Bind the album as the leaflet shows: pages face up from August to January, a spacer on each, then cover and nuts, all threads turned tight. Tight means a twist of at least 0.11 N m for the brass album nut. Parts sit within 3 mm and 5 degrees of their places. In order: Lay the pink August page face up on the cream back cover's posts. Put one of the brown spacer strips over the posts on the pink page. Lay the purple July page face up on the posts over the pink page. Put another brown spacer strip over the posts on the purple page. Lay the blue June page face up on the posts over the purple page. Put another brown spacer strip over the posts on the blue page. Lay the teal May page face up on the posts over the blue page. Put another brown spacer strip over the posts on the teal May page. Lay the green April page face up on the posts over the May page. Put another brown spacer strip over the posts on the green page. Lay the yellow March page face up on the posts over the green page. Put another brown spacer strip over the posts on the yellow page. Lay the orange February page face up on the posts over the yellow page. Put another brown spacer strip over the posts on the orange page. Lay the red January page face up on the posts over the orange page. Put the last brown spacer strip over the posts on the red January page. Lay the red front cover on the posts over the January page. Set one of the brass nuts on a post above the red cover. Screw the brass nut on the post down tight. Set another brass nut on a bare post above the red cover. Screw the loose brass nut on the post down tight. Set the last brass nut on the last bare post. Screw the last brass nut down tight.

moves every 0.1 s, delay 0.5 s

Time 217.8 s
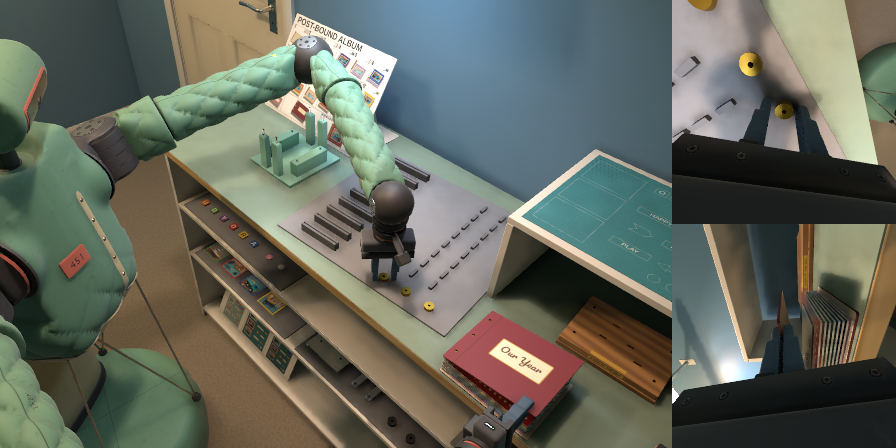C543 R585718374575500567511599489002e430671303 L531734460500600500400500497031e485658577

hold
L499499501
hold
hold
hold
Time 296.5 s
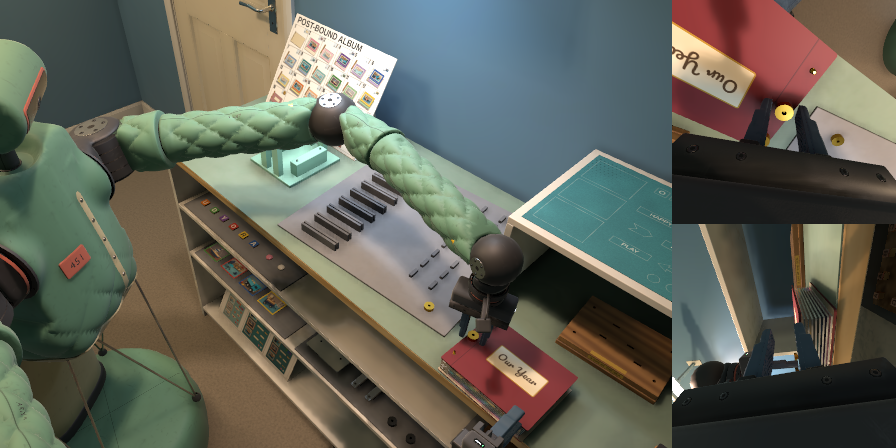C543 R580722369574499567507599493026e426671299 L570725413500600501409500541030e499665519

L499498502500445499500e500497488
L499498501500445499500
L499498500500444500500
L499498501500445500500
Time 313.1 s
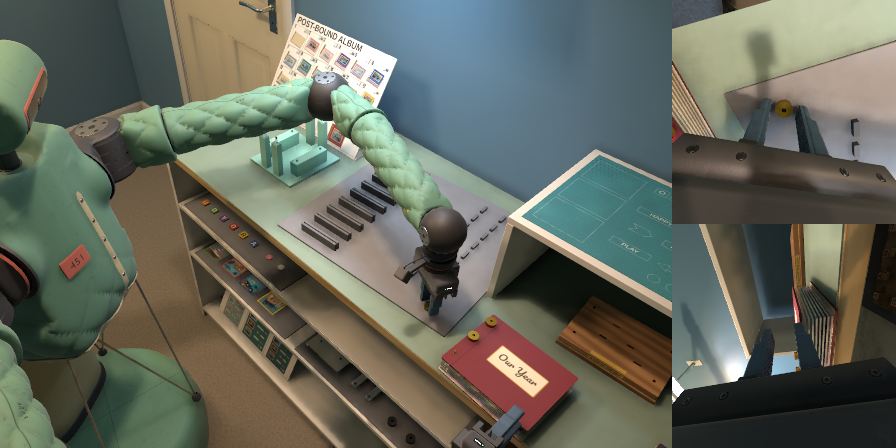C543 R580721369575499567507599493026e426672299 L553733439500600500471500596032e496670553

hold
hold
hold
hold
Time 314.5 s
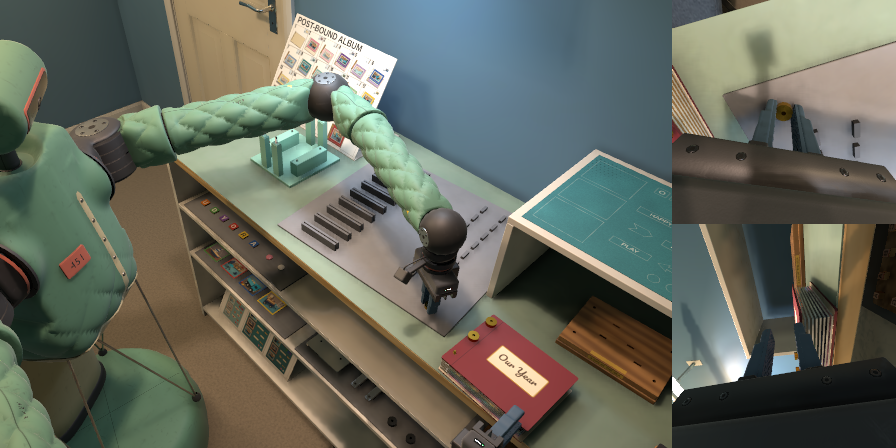C543 R580721369575499567507599493026e426672299 L553733439500600500471500596019e496670553

L516491447500485500500e506503433
L515496450500486499500e503505435
L513500456499487499500
L509503468499490499500
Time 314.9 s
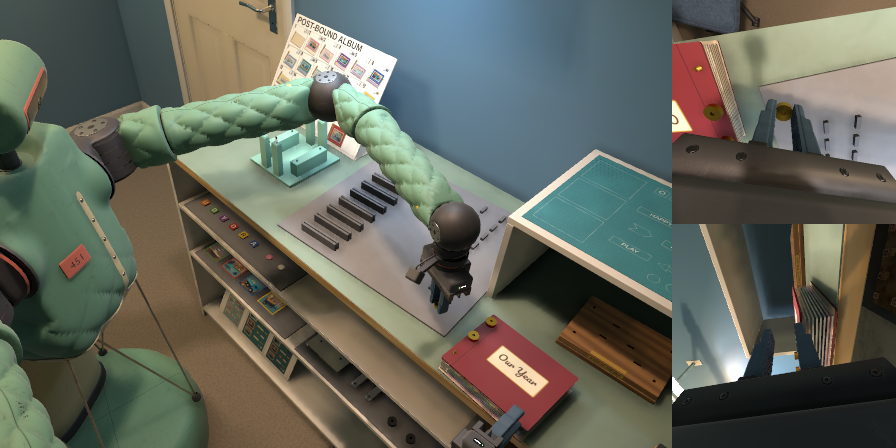C543 R580721369575499567507599493026e426672299 L556722428500600500461500592019e497665544

L506503480500494499500
L502502492500497499500
L500500498
hold
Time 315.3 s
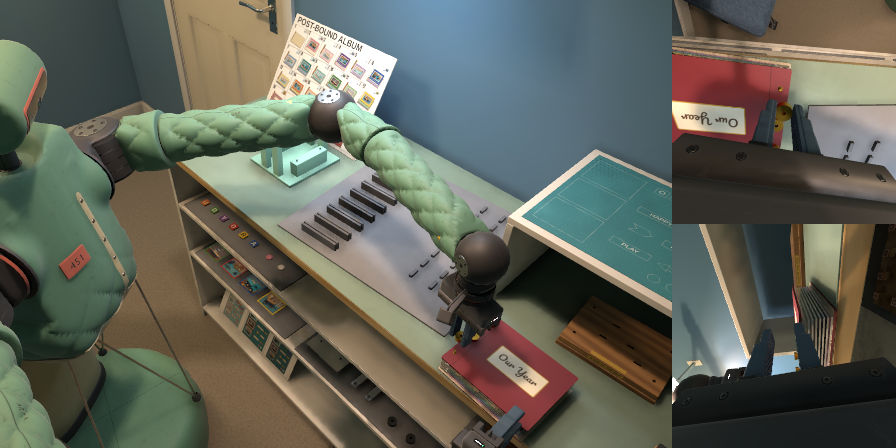C543 R580721369574499567507599493026e426672299 L562720406499600501443499582019e499663519

L499498501
L498498501
L496499504
L493499508
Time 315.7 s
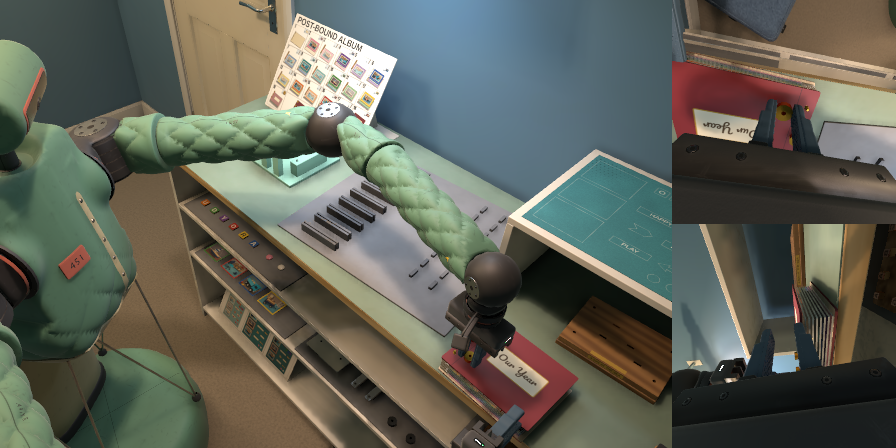C543 R580721369574499567507599493026e426671299 L564721398500600500437500577019e499664507

L490500512
L489500512
L490500511
L491500509
L495500507
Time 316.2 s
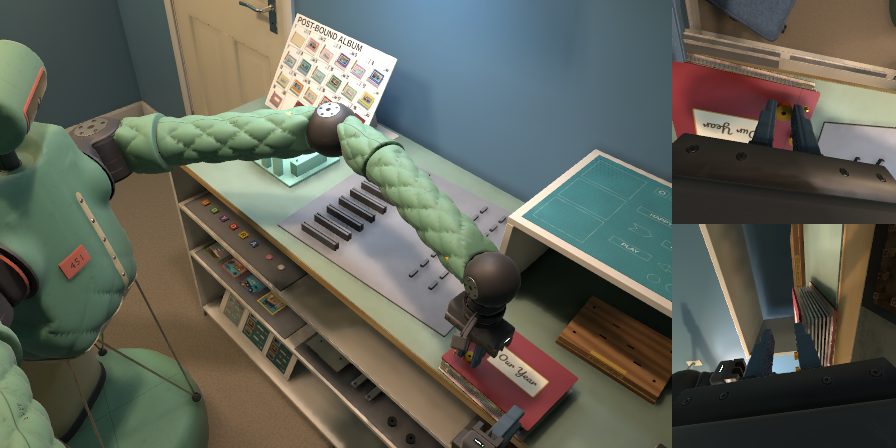C543 R580722369575499567507599493026e426671299 L564722398500600500437500577019e499664508

L497500503
L498501501
L499502501
L499503501
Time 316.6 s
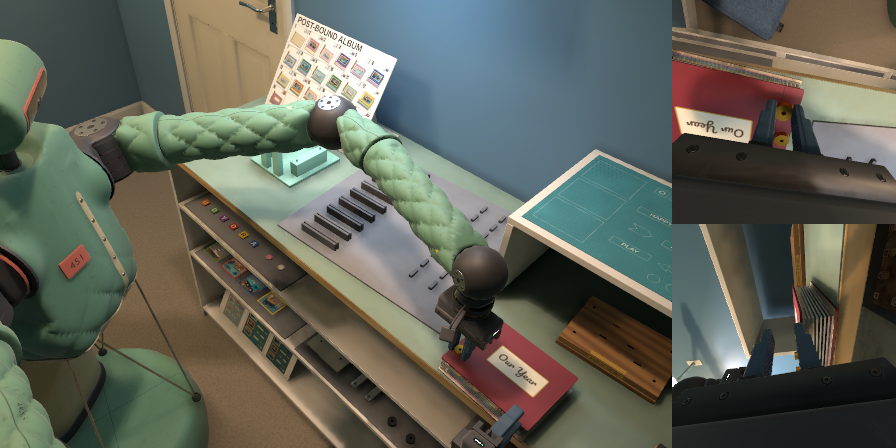C543 R580721370575499567507599493026e426671299 L560722402501600500437500577019e499664515

L499502501
L499502501
L499501501
hold
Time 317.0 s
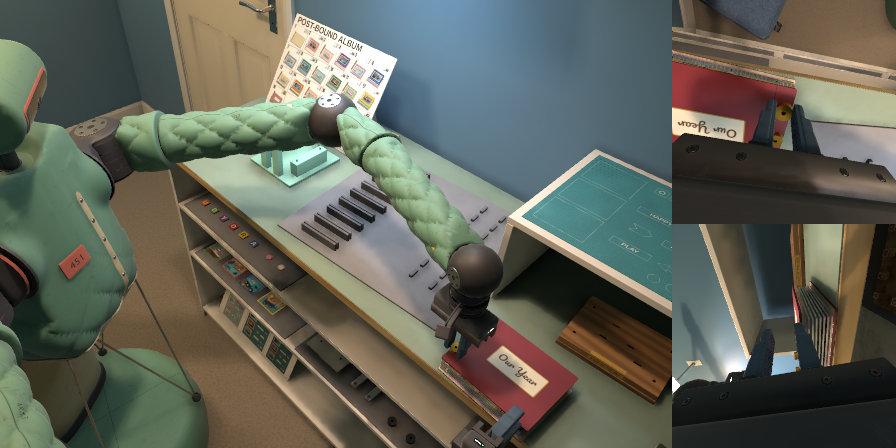C543 R580721369575499567507599493026e426671299 L559723404500600500437500577019e499664517

hold
L499499501500508500500
L499499501500518500500
L499499502500531500500
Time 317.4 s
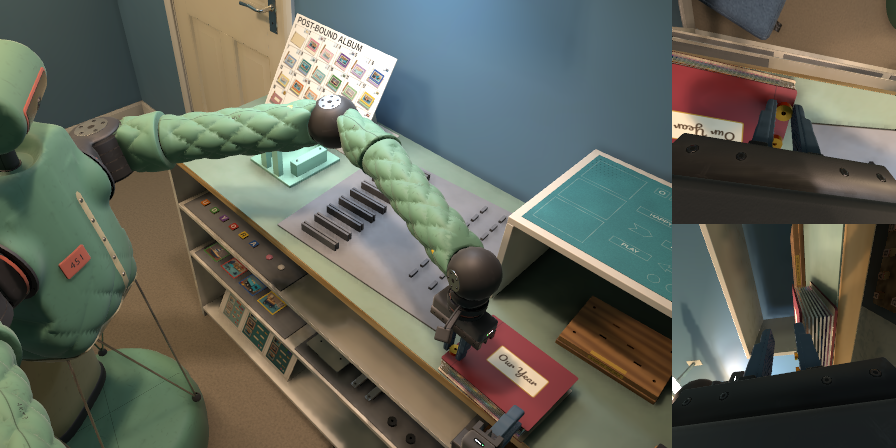C543 R580721369575499567507599493026e426671299 L559725404500600500437500577019e499665517

L499498502500541500500
L499498502500546500500
L499498502500546500500
L500498501500548500500e501510491
L500498501500547500500
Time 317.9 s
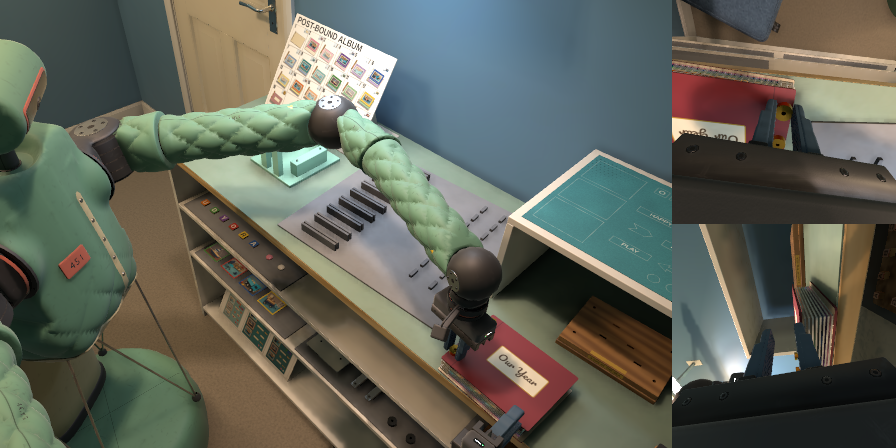C543 R580721369574499567507599493026e426672299 L559725404500600500446500584019e500666517

L500498501500547500500
L499498502500544500511
L499498502500528500500
L499498501500512500500
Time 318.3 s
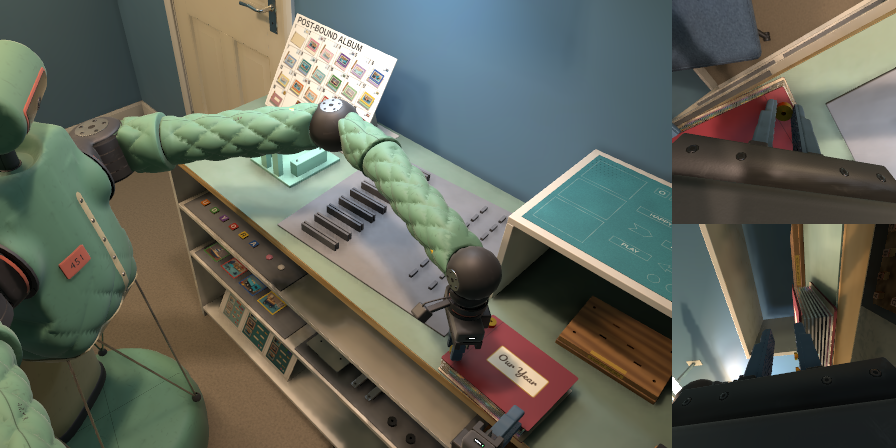C543 R580722369575499567507599493026e426671299 L559725404500600500506500600019e500668518

hold
L499499501500496500500
L499499501500477500500
L500499501500457500500e500500489
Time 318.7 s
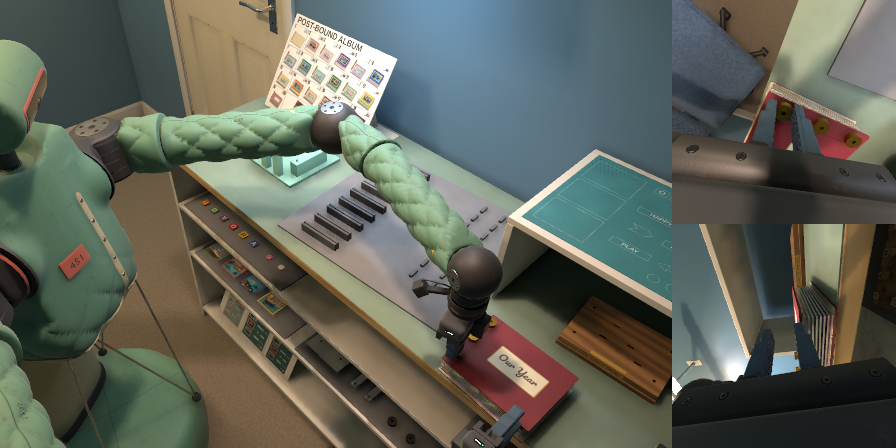C543 R580721369574499567507599493026e426671299 L559725404500600500566500575023e500670518

L500498501500446500500
L499497501500445500500
L498498501500445500500
L499499501500444500500
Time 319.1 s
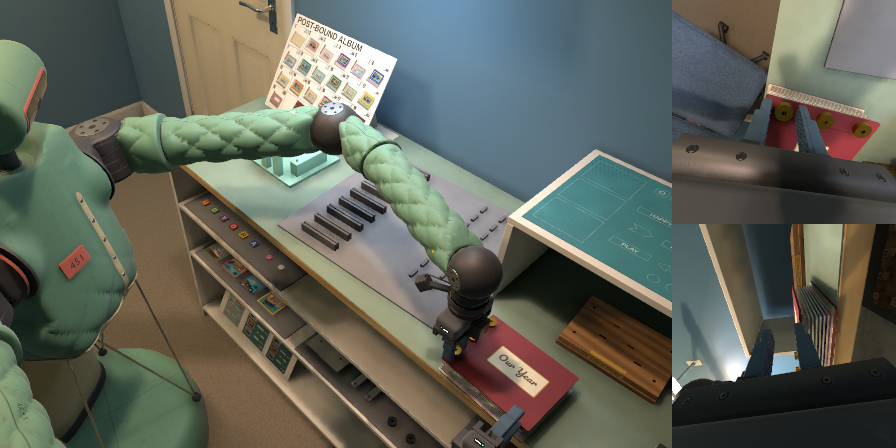C543 R580721369575499567507599493026e426671299 L559725404500600500573500569030e500670518

L500499501500444499500e499498491
L500498501500445499500
L499497501500445500500
L498498501499444500500
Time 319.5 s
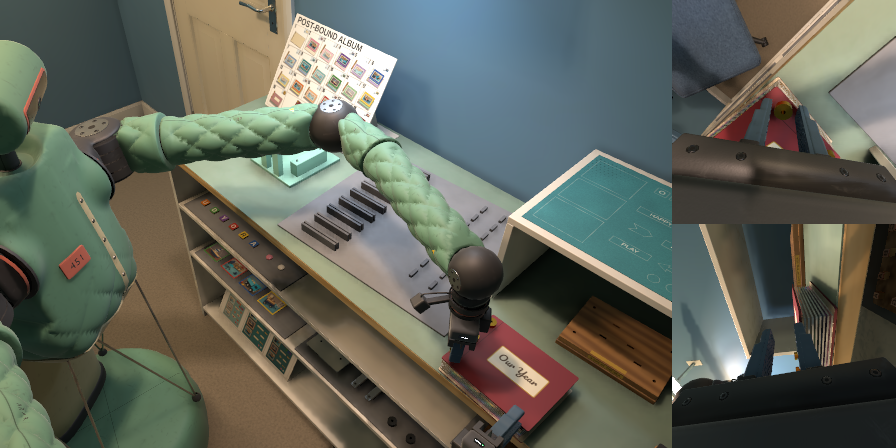C543 R580721369575499567507599493026e426672299 L559725404500600500513500599030e500668517

L499499501499445500500
L500499502500445500500
L499498501500445500500e499497489
L499498500500445499500
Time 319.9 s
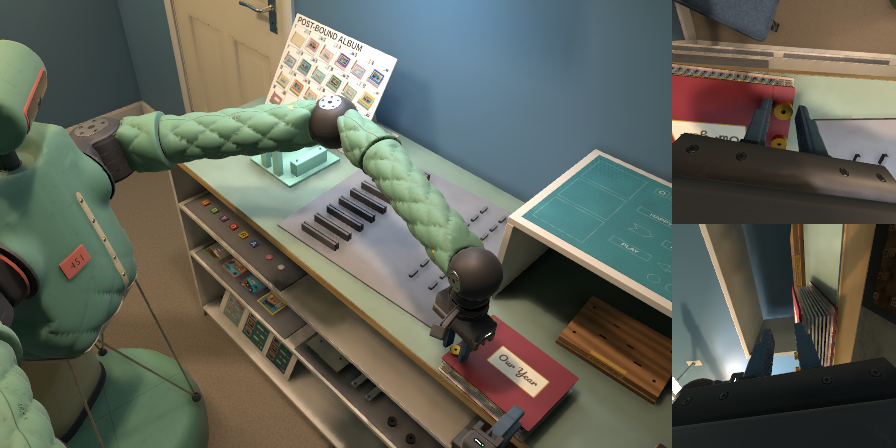C543 R580721369574499567507599493026e426671299 L560725404501600500438500578030e499665517

L499497501500444499500
L499499501500444500500
L499499502500444500500
L499498501500445500500
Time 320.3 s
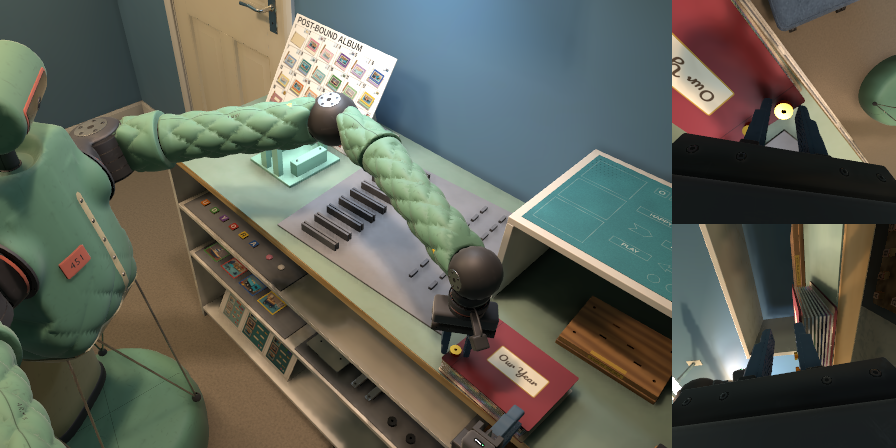C543 R580721370574499567507599493026e426672299 L560725404500600500400500509030e499663517

L499497501500444500500e499497488
L499498501500445500500
L500498501500445500500
L500498501500445500500
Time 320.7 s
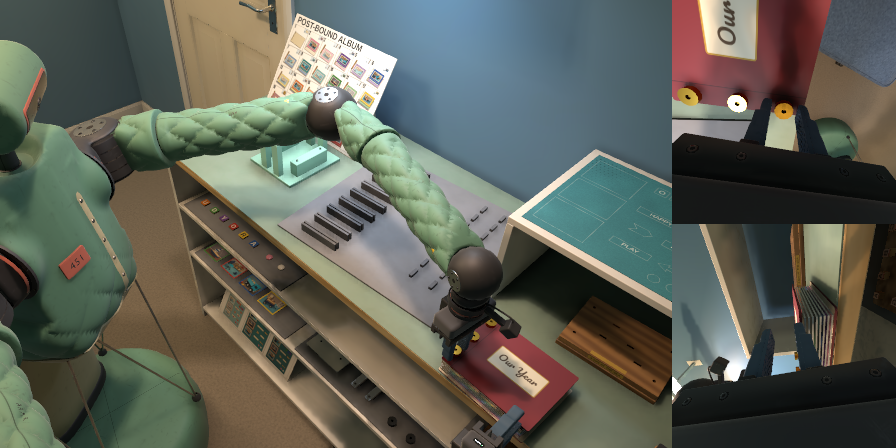C543 R580721369575499567507599493026e426672299 L559725404500600500424500435030e498659516

L499498501500444500500
L499499501500445500500e498495487
L499499501500445499500
L499497501500445499500
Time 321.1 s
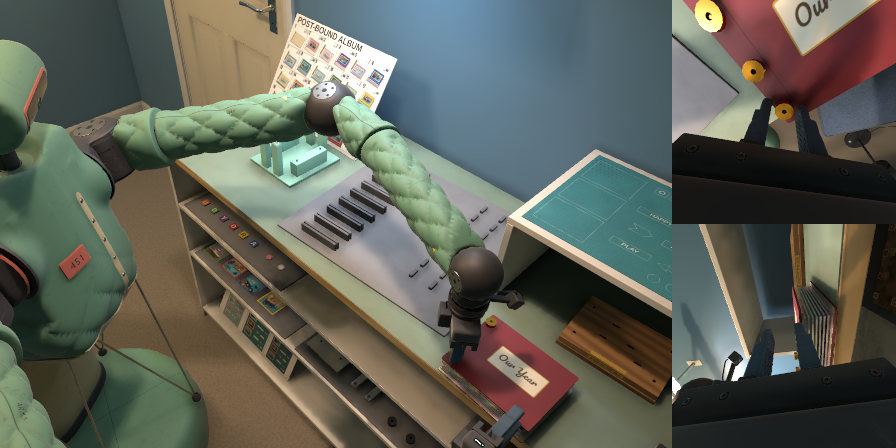C543 R580721369574499567507599493026e426671299 L559725404500600500495500400030e497655515

L499498501500444500500
L499498501500448501500
L499498501500467500500
hold
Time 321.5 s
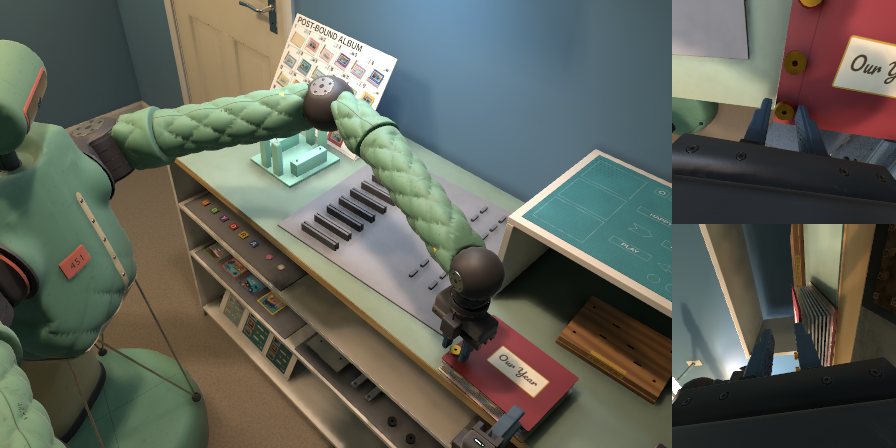C543 R580722369574499567507599493026e426672299 L560725404499600500568500427030e496651514

hold
L500499502500500500470
hold
L499498501
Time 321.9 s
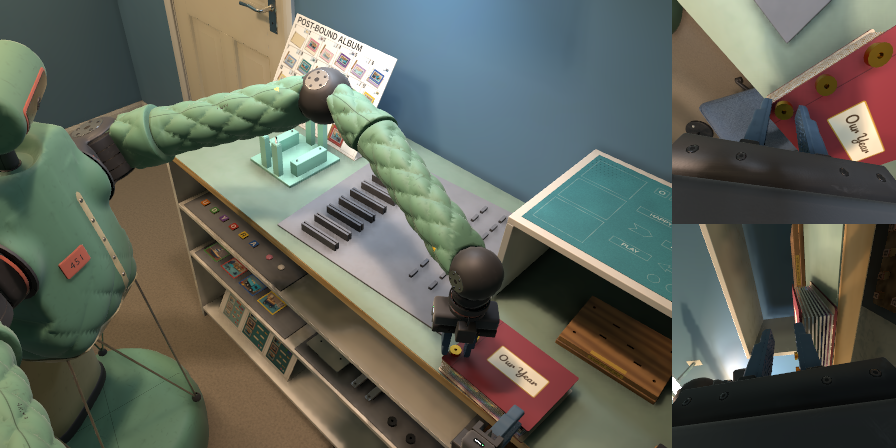C543 R580721369574499567507599493026e426671299 L559725404500600500600500496030e494646512

hold
hold
hold
hold
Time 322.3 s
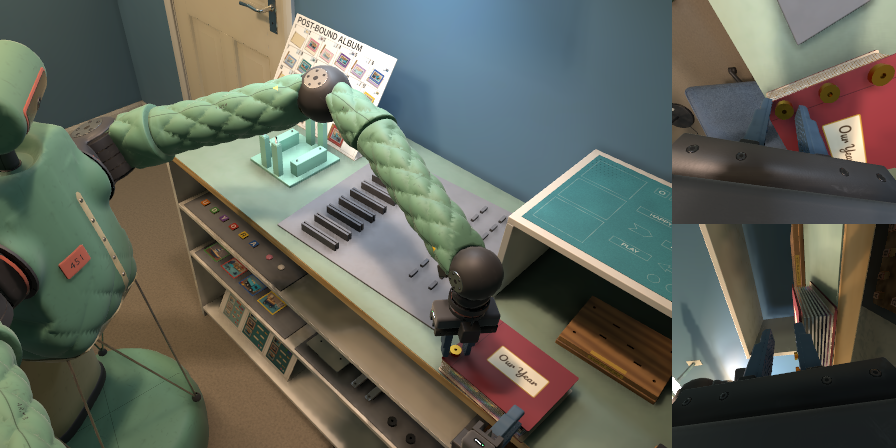C543 R580721369574499567507599493026e426671299 L560725404500600500600500507030e494645512

L499498501500522500500
L499498501500544500500
L499498502500553500500
L499498501500554500500
L499498501500555501500
L499498501500555500500e505518492
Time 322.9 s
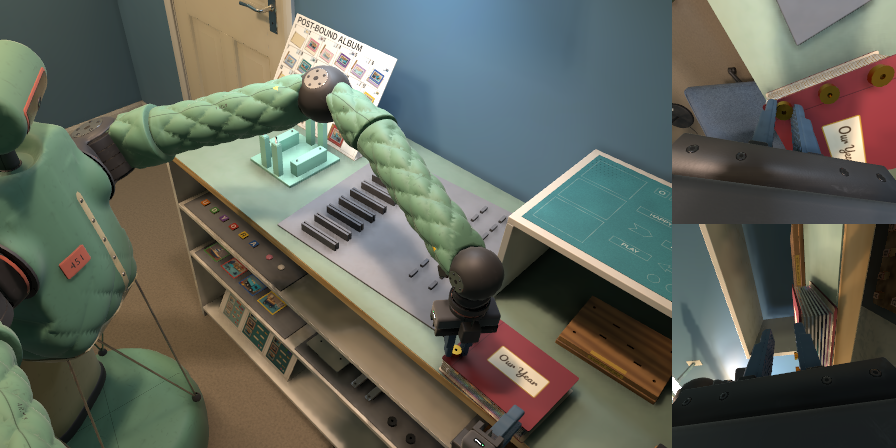C543 R580721369574499567507599493026e426671299 L560725404500600500600500507019e494645512

L499498501500555500500
L499498501500554500500
L499498501500555500500
L499498501500555500500
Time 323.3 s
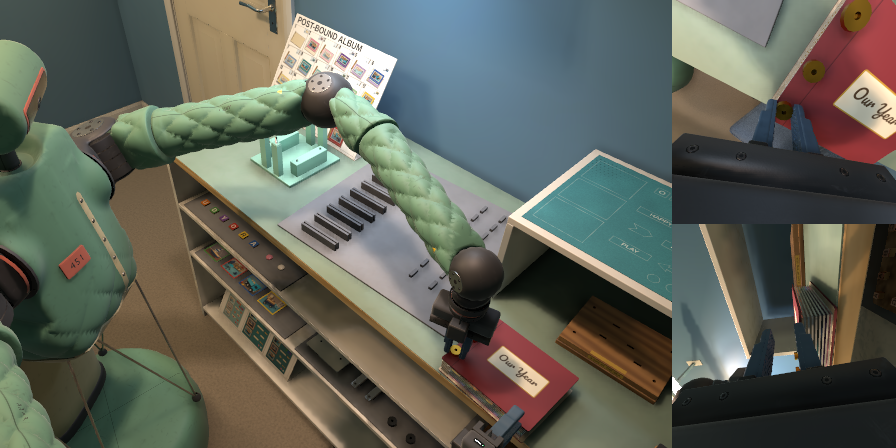C543 R580722369575499567507599493026e426671299 L560725404500600500581500442019e496650513

L499498501500556501500
L499498501500556501500e503515491
L499498502500555500500
L499498502500555500500
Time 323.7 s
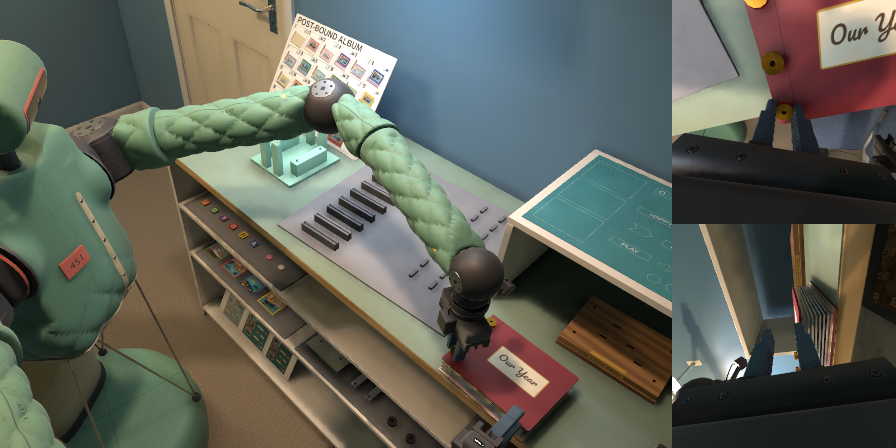C543 R580721369575499567507599493026e426672299 L560725404500600500516500401019e497655514

L499498502500555500500
L499498501500555500500
L499498501500556500500
L499498501500554501500
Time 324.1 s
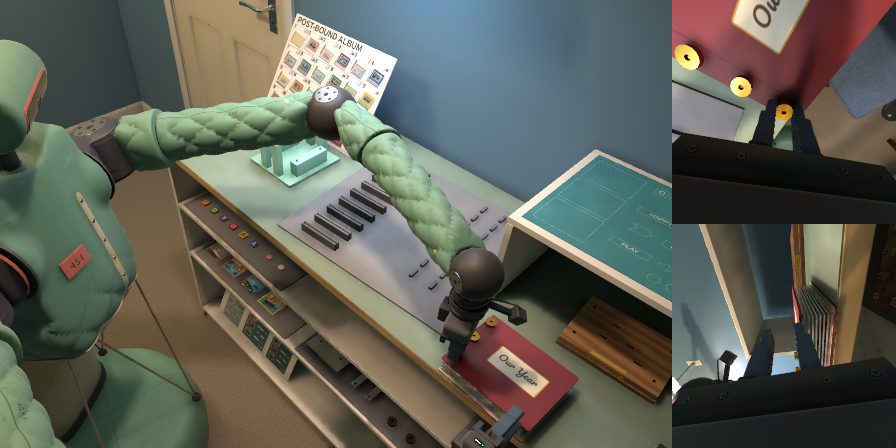C543 R580721369574499567507599493026e426671299 L560725404500600501440500420019e498659515

L499498501500554501500e502512490
L499499501500554500500
L499499501500555500500
L499498501500554500500
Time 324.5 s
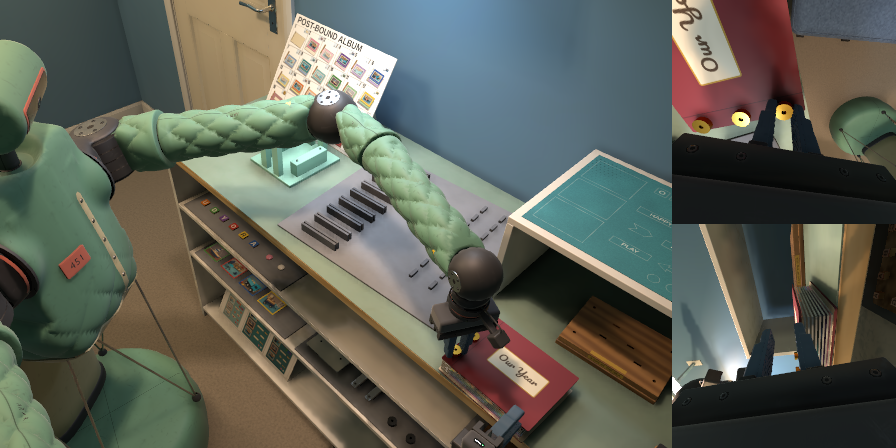C543 R580721369575499567507599493026e426671299 L560725404500600501401500487019e499662516

L499499501500555501500
L499499501500555501500
L499499500500555500500e501509490
L499499500500554500500
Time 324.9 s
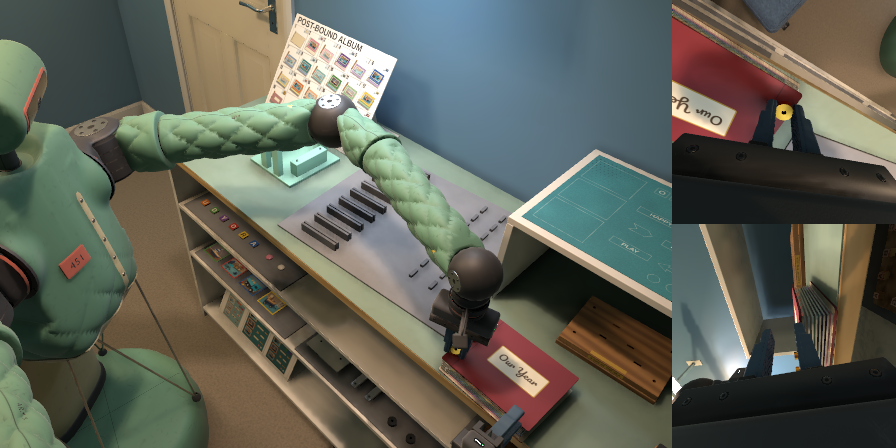C543 R580721369574499567507599493026e426671299 L560725404500600500421500561019e499665517

L499499500500554500500
L499499501500550500511
L499499501500532500500
L499499501500514500500
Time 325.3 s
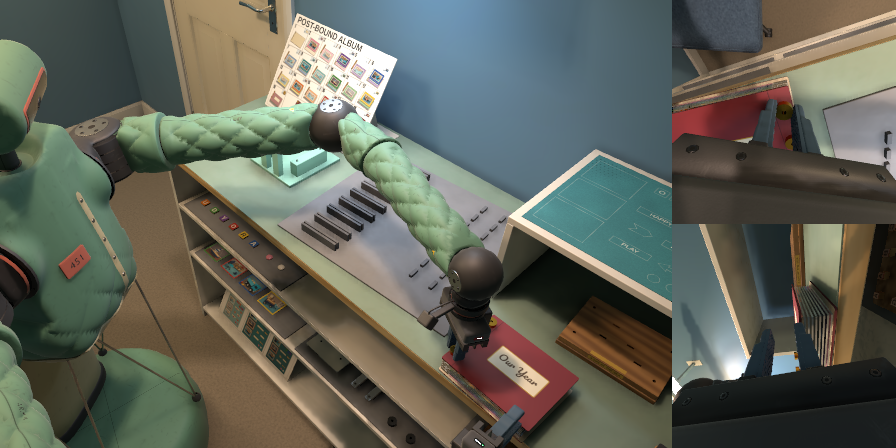C543 R580722369574499567507599493026e426671299 L560725404500600500488500599019e500668517

hold
L499497501500496500500
L499497501500477500500
L499498501500457500500
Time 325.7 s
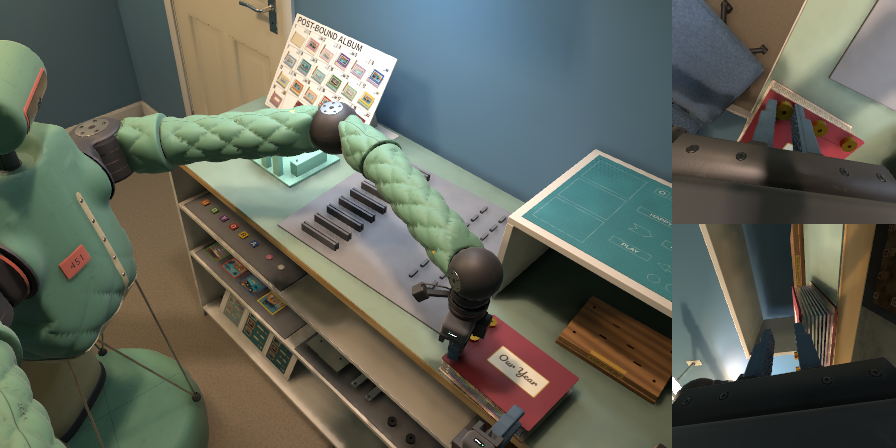C543 R580721369574499567507599493026e426672299 L560725404500600500560500580019e500670517

L499499501500447500500e500501490
L499498501500445500500
L499498501500445499500
L499499502500445499500
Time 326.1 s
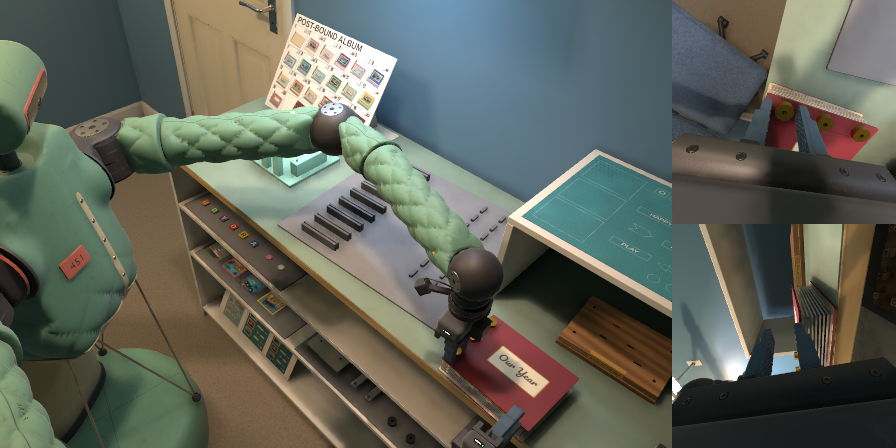C543 R580722369575499567507599493026e426672299 L560725404500600500568500573030e500670517

L499499501499445500500e500500491
L499498501499444500500
L499498501500444500500
L499498501500444500500
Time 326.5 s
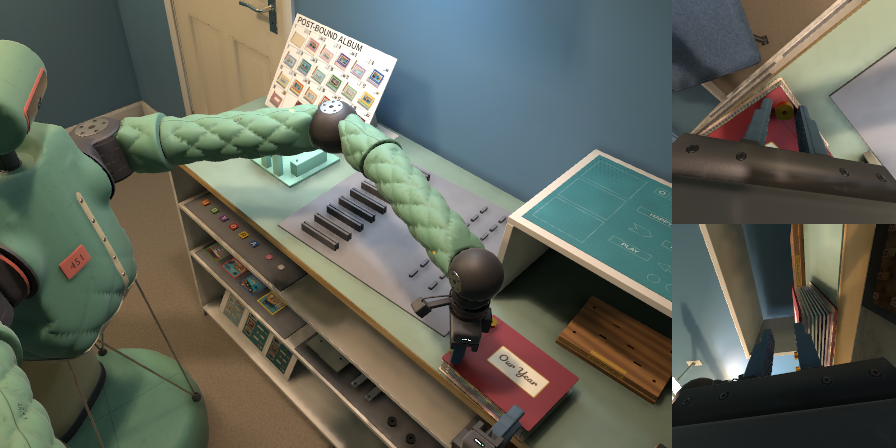C543 R580721369574499567507599493026e426671299 L560725404500600500505500600030e500668517

L499498501500445500500
L499498502500446499500e500499490
L499498502500444499500
L499498501500445500500
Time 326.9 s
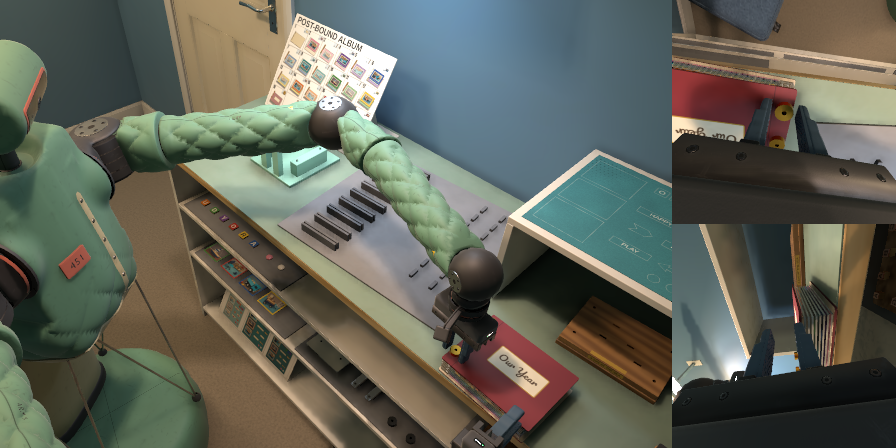C543 R580721369574499567507599493026e426671299 L560725404500600500432500574030e499666517

L499498501500444500500
L500498501500445500500e499497488
L499498501500445500500
L499498501500445500500
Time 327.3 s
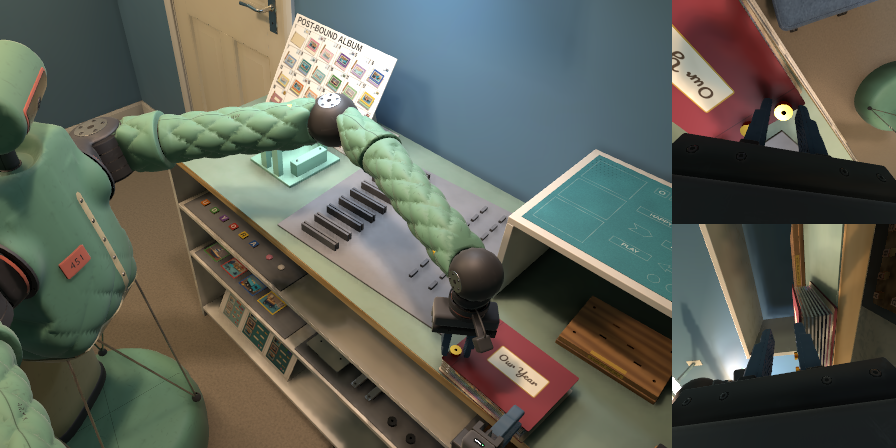C543 R580722369575499567507599493026e426672299 L560725404500600501400500502030e499663516

L499498501500445499500
L500499502500445499500
L499499501500444500500
L499498501500445500500e499497487
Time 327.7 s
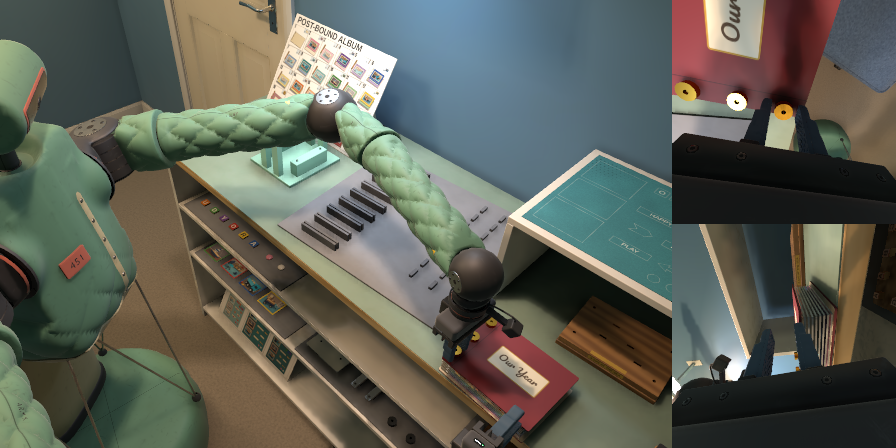C543 R580722369575499567507599493026e426672299 L560725404500600501429500430030e498660515

L499497501500446500500
L499497501500445500500
L499499501500445500500
L499499501500445500500
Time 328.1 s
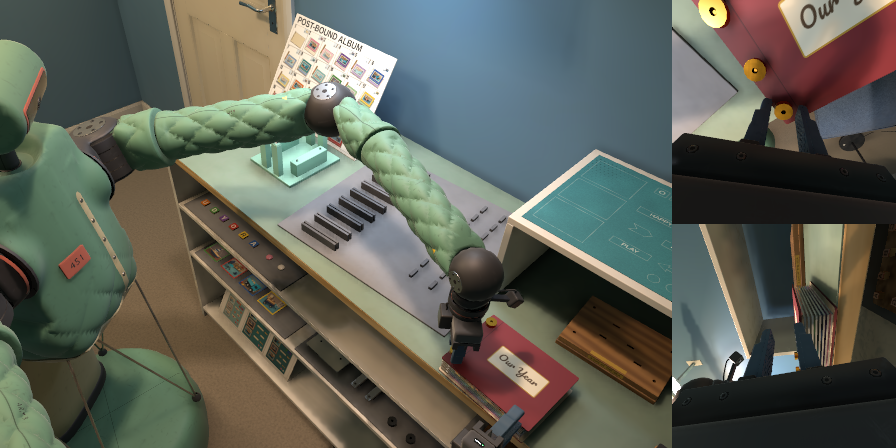C543 R580721369574499567507599493026e426671299 L560725404500600500501500400030e497656515

L499498501500446500500e498496486
L499498501500449500500
L499497501500467500500
L499498502500486500500
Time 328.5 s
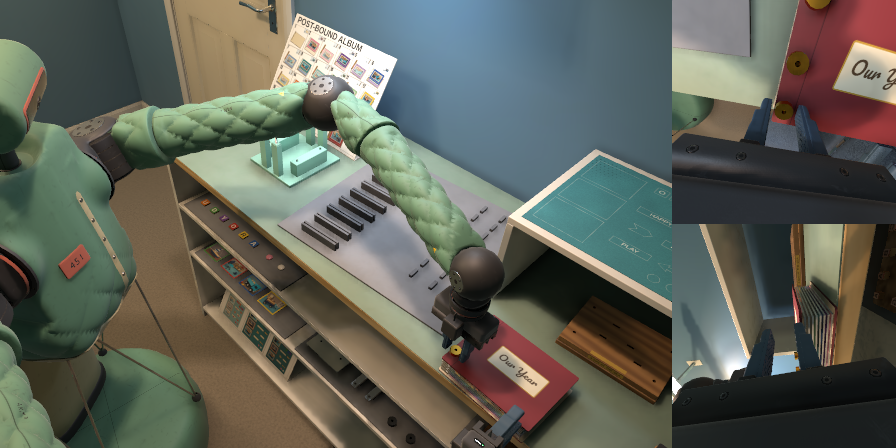C543 R580721369574499567507599493026e426671299 L560725404499600500572500431030e496652514

hold
L499499502500500500470
hold
hold
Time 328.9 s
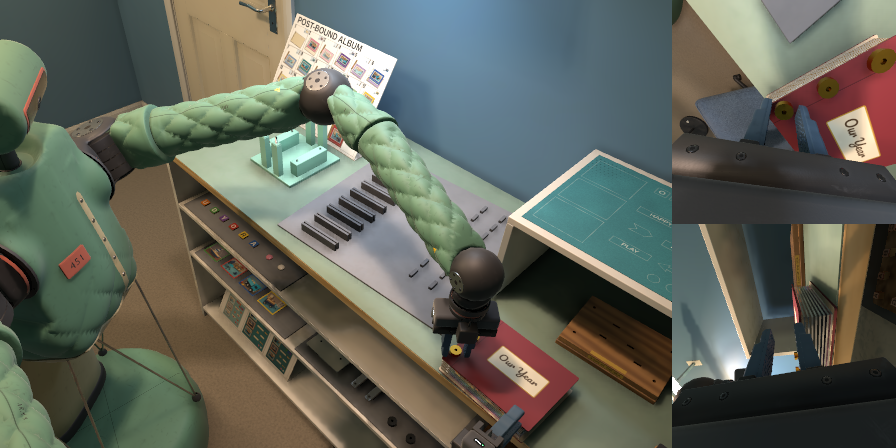C543 R580722369574499567507599493026e426672299 L560725404500600500600500501030e495647512

hold
hold
hold
hold
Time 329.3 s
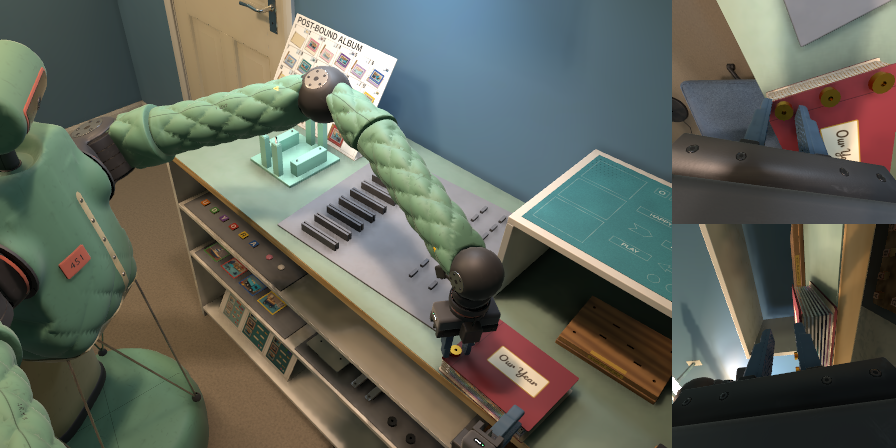C543 R580722370574499567507599493026e426671299 L560725404499600500599501514030e494646512

hold
L499498501500522500500
L499498501500545500500
L499499501499555500500
L499499501499554500500
L499499501499555500500
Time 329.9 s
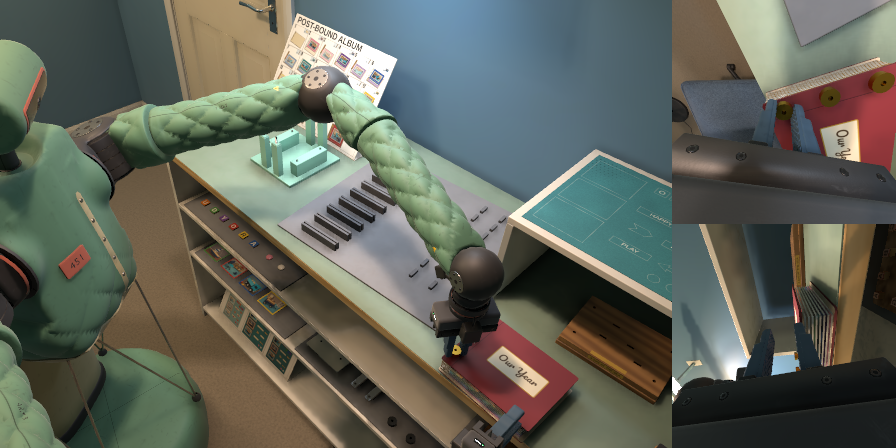C543 R580721369575499567507599493026e426671299 L559725404499600500599501514019e494646512

L499499501499555500500e505518493
L499499501499556500500
L499499501499555500500
L499499501499555500500
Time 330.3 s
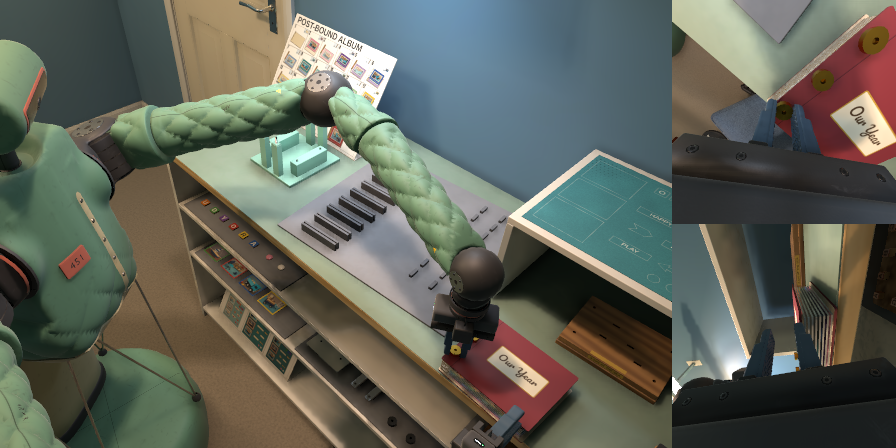C543 R580722369575499567507599493026e426671299 L559725404499600500593501464019e496649513

L499499501499555500500
L499499501499556500500
L499499501499555500500
L499499501499555500500e503514492
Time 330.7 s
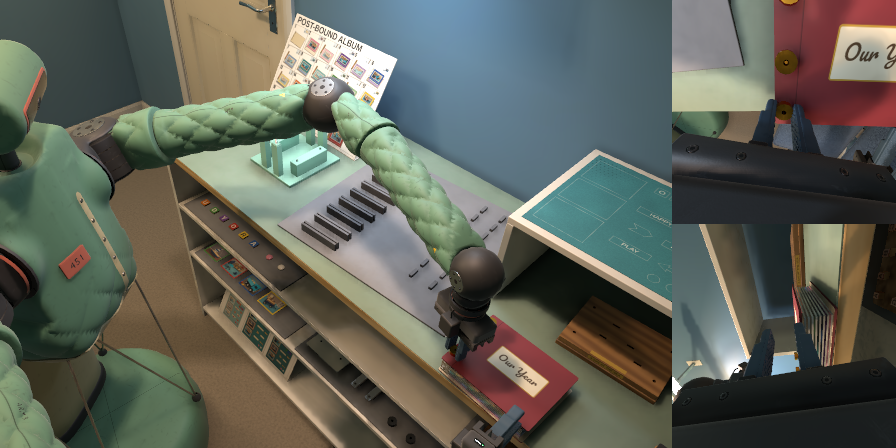C543 R580721369575499567507599493026e426671299 L560725404499600500538500408019e497654514

L499499501499555500500
L499499501499555500500
L499499501500556501500
L499499501500555501500
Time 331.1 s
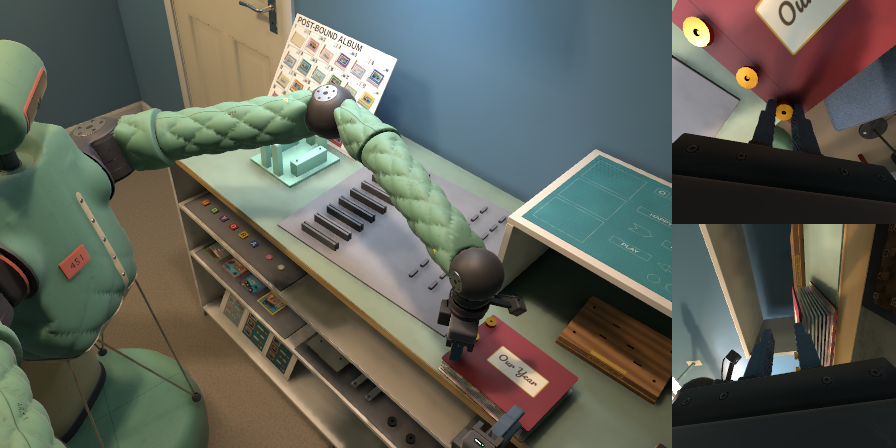C543 R580721369575499567507599493026e426671299 L560725404500600500461500408019e498659515

L499499501499556500500
L499499501499554500500
L499499501500555501500e502513490
L499499501500555501500
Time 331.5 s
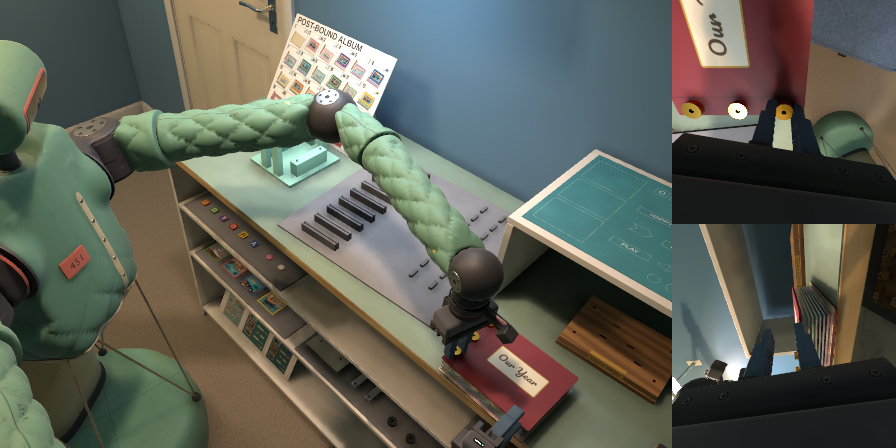C543 R580721369575499567507599493026e426672299 L559725404500600500407500465019e499662516

L499499501499555500500
L499499501500555500500
L499499501500556500500e502510489
L499499500500556500500
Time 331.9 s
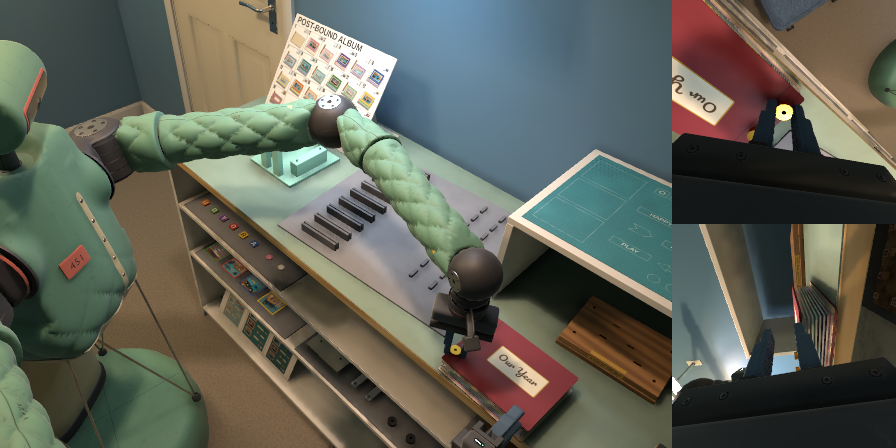C543 R580721369575499567507599493026e426672299 L559725404500600500409500542019e499665517

L499499501500556500500
L499499501500555501500
L499499501500552501511
L499499501500533500500
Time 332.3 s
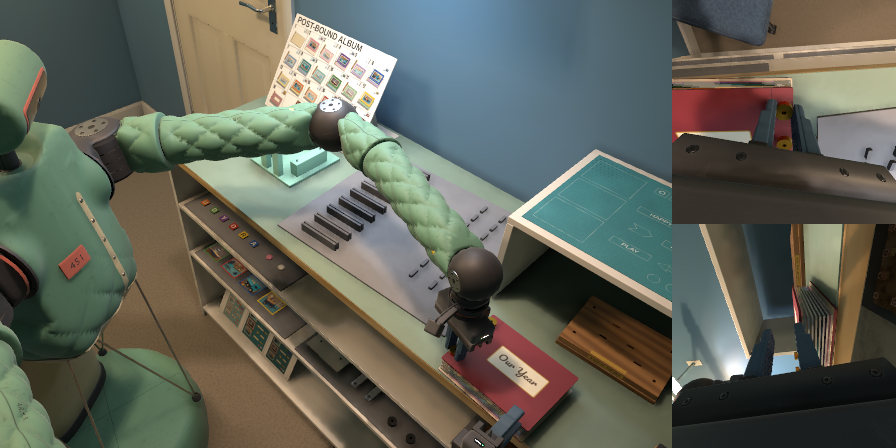C543 R580722369575499567507599493026e426672299 L559725404500600500467500594019e500668517

L499499501499513500500
hold
L499498501500496500500
L499498501500477500500
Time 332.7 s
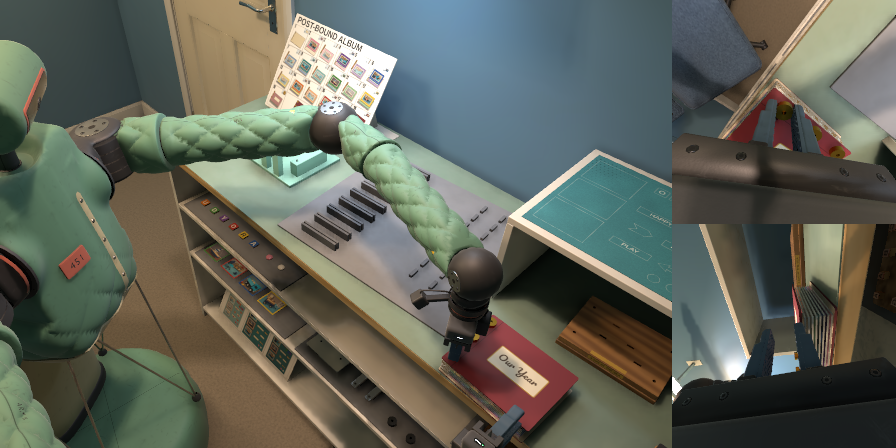C543 R580721369575499567507599493026e426672299 L559725404500600500545500589019e500670517

L499498501500457500500e500500490
L499498501500448500500
L499498501500445500500
L499499501500444500500
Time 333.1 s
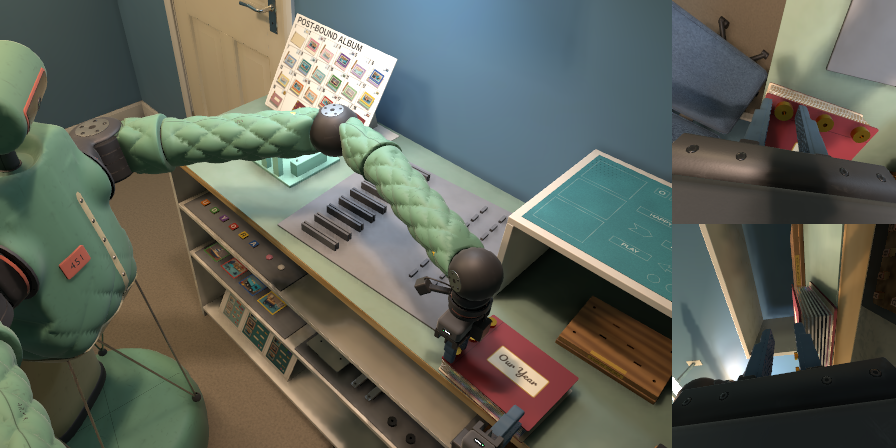C543 R580722369575499567507599493026e426672299 L560725404500600500569500572030e500671517

L500499501500444500500
L499498501500446500500e500498489
L499498501500445500500
L499497501500444500500
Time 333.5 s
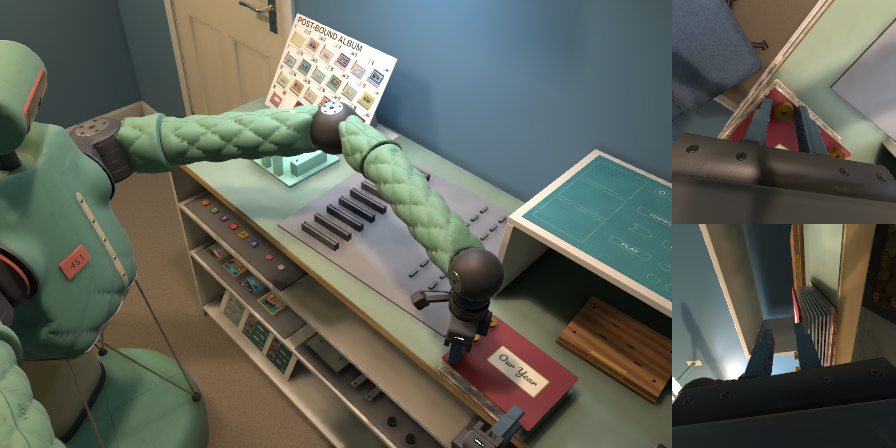C543 R580721369575499567507599493026e426672299 L559725404500600500525500597030e500669517

L499498501500444500500
L499498501500444500500
L499499501501445500500
L499499501501444500500e499499489
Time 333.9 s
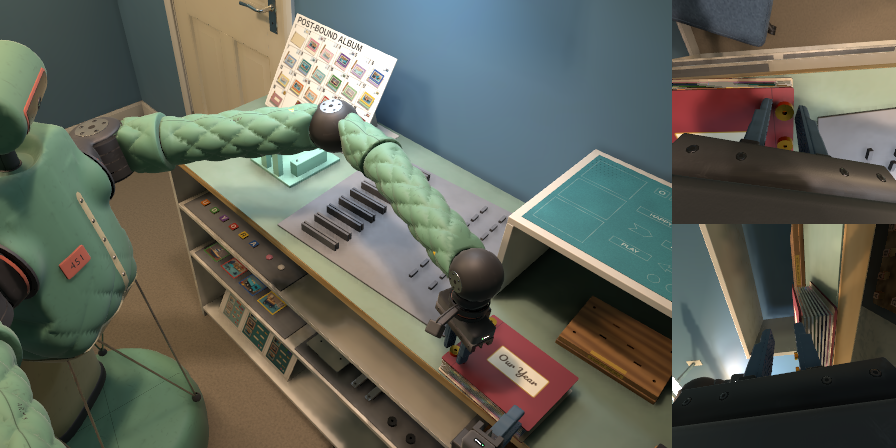C543 R580722369574499567507599493026e426672299 L560726404499600500449500586030e500667517

L499498501500444500500
L499497502500445499500
L499498502500445499500
L499498501500445500500e499498489
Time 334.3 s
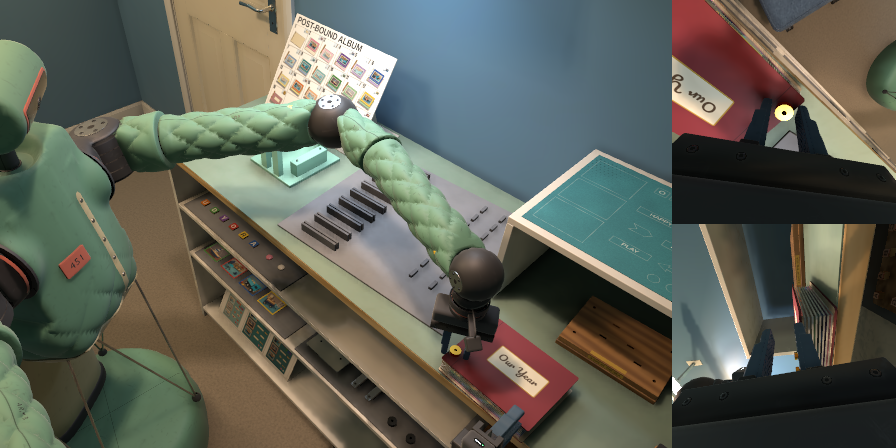C543 R580721369574499567507599493026e426671299 L560725404499600500403499522030e499665516

L499499501500444500500
L499498501500445500500
L499498501500445500500
L500498501500446500500
